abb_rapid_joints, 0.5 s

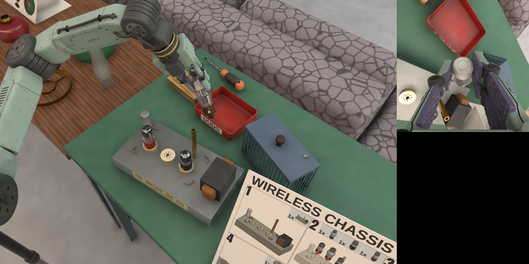R joints -54 100 60 101 -92 -93 71, 781 -8 221, 44 -15 -89, 75 -48 45, 28. Torso joints 619. Base. Camera 452 -512 833, 32 49 -81, 83 -56 -2
MoveAbsJ [-53.6,100.1,60.2,100.7,-91.6,-93.5,71.4], vmax, fine, tool0;
g_MoveTo 28.0;
Set_torso [619.1];
Set_base [0.0,0.0,0.0];

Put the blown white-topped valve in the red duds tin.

MoveAbsJ [-54.5,86.4,62.3,92.5,-87.1,-84.4,36.6], vmax, fine, tool0;
g_MoveTo 0.2;
